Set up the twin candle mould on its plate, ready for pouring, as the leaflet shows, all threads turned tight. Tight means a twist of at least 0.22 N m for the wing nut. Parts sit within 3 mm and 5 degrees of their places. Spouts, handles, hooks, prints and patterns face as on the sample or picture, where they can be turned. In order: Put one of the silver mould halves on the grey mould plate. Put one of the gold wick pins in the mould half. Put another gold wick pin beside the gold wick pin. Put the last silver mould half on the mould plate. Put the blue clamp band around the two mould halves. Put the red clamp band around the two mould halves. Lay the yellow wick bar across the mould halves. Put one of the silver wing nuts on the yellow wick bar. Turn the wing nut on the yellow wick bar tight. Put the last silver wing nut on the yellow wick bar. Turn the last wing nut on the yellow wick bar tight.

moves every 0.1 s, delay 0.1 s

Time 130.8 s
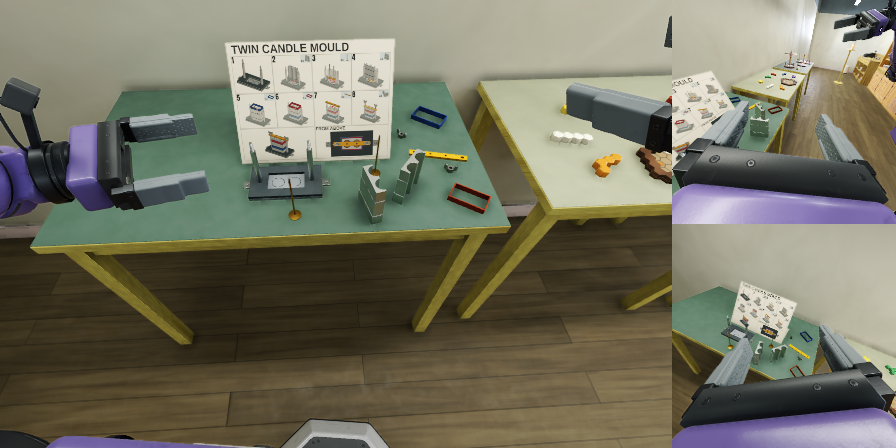C553 R564537321466529590582462543094e634570229 L457569329593511536535508407094e367586239

hold
L502501503
L504503507500498499500
L508508517499496498500
L513513528498493497500
L517520538497489496500
L518526543496484494500
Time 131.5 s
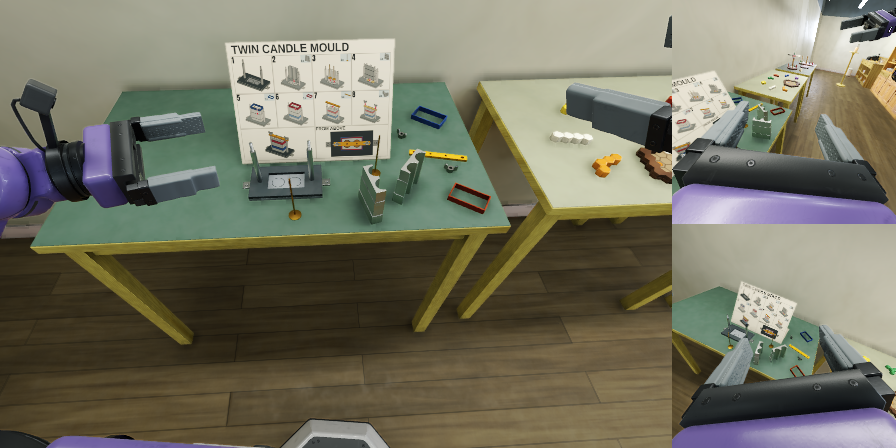C553 R564537321466529590582462543094e634570229 L459571334592509539538507408094e367583242

L514530540496480495500
L506530533495478495500
L500526522494480498500
L496521513494483499500
L494513507495487500500
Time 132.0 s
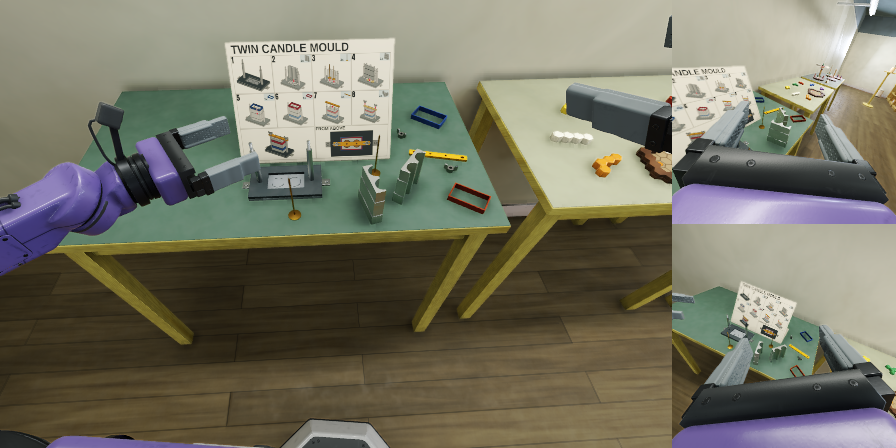C553 R564537321466529590582462543094e634570228 L464582349580506560560498420094e367573251

L494509505496489500500e500503498
L492507504494488501500e500508496
L489509503491487504500
L485507502487486506500
L482505501485486508500
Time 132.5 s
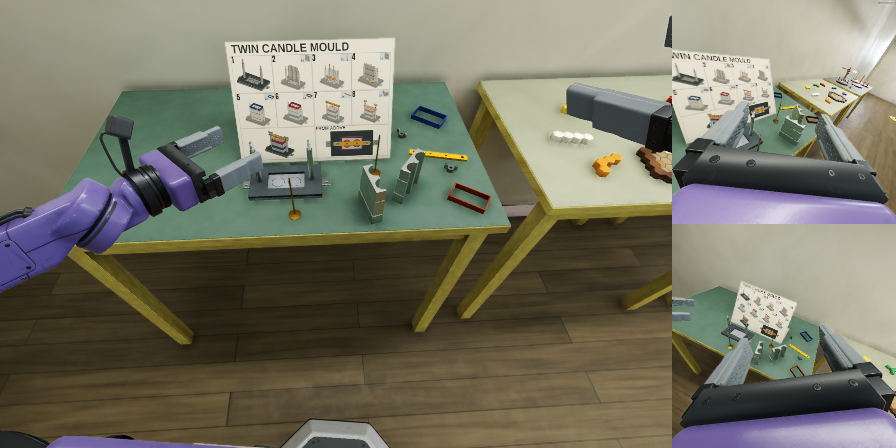C553 R564536321466529590582462543094e634570229 L461586351567512574575492434094e367574250

L480502500484486509500
L479499498484487510500
L478497496483488510500
L477496493482489510500
L476495490482490510500
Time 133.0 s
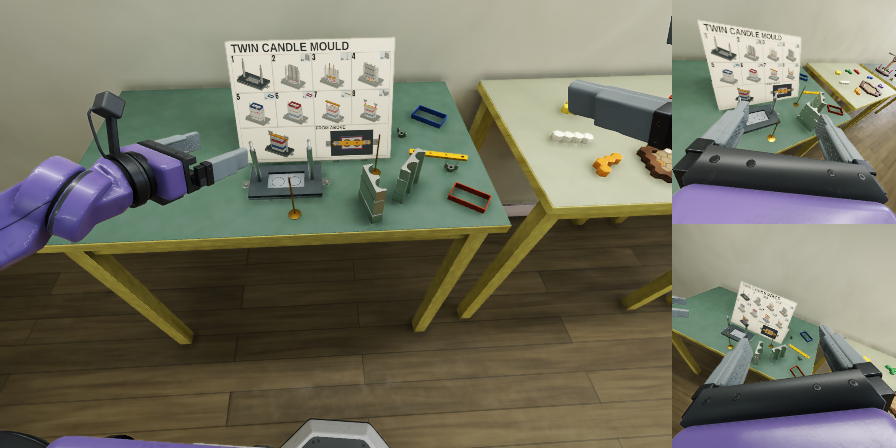C553 R564536321466529590582462543094e634570229 L454587352550534579586490450094e367574249

L475494488482490510500
L475493487482490510500
L475491486481490510500
L476491485481490510500
L476490484481490510500
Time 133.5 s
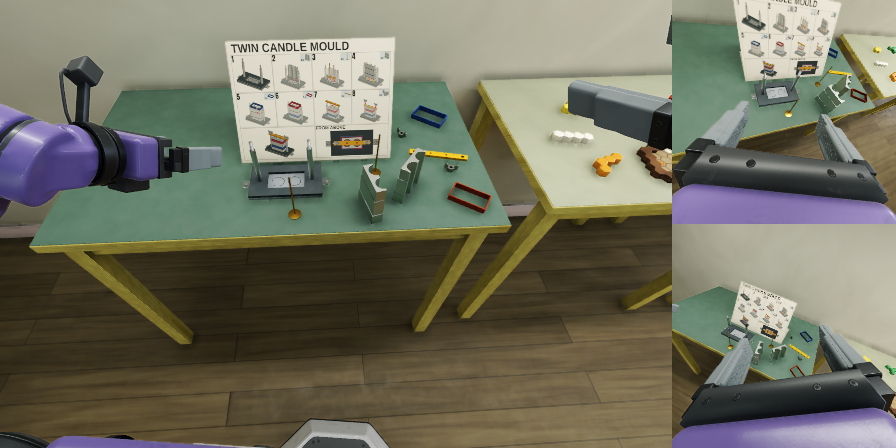C553 R564536321466529590582462543094e634570229 L443584346531562572594492467094e367570251

L477490485482491510500
L479491486484492509500
L482492489486493507500e504483509
L487494491490495505500
L492496495493497504500
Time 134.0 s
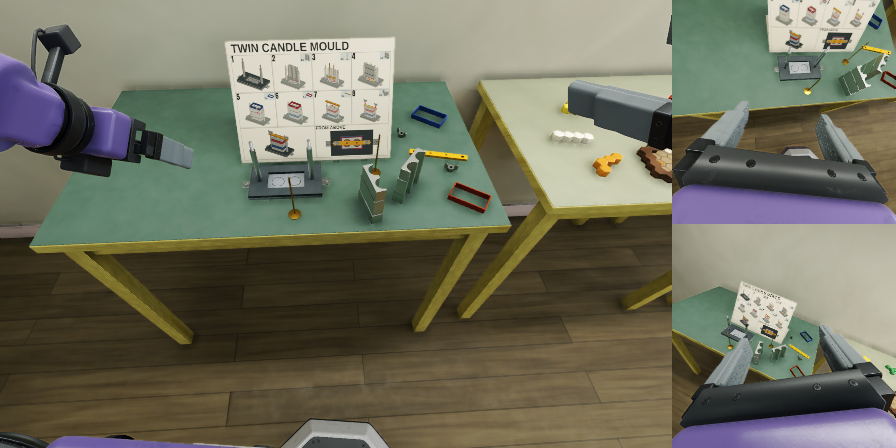C553 R564536321466529590582462543094e634570229 L434580340513581557598498480094e368561254

L496498498497498502500
hold
L500500500
hold
hold
B502500501
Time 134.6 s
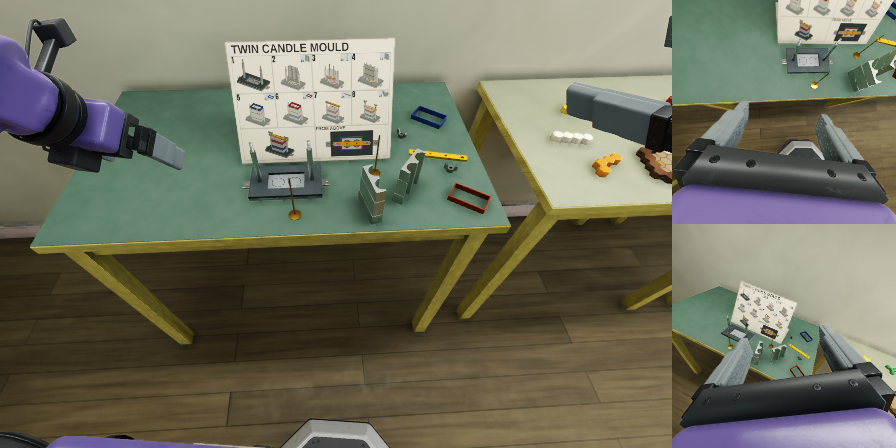C553 R564537321466529590582462543094e634570229 L432580339509585552599500483094e369559255

B510500504
B522500509
B535500514
B547501519
B557501523
